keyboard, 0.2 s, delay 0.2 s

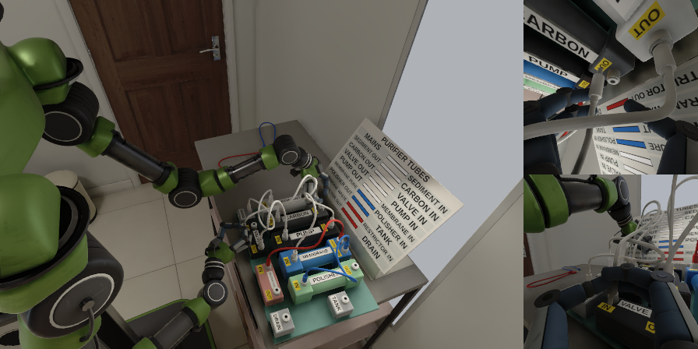R -53 792 582, 61 -24 75, 77 -5 -64, 0, tips 0 -7 125, 12 -2 125, -12 13 131. L 217 781 681, 40 81 -42, 65 8 76, 35, tips 0 25 130, 12 -30 130, -12 -24 130. Base. Camera 1757, 1 70 72, 100 -1 0

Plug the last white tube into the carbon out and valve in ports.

L> a5 s6 k2 j1 x3 index 0 1 0
